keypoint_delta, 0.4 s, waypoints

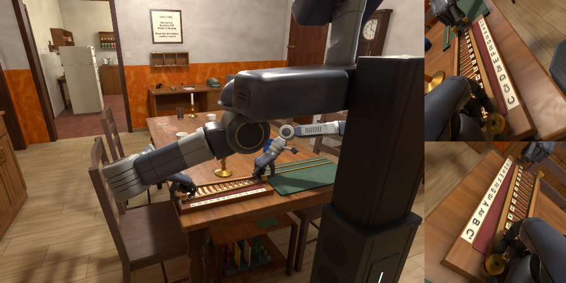R 228 567 964, 1 100 0, -95 1 -30, 19, tips 17 22 107, 17 70 108, 7 43 72, -10 41 62, -21 40 56. L -122 566 819, 0 100 -1, -91 -1 -41, 19, tips 17 -23 106, 17 -71 108, 7 -43 71, -10 -40 62, -22 -39 55. Base. Camera 1375, -1 36 93, 100 1 0

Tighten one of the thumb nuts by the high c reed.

R499500497479499518518499482t500500500i500500500m499501501r500500503l500499503 L496501498519499478484499525t500500500i500500500m500499503r500500502l501500503 B500500500
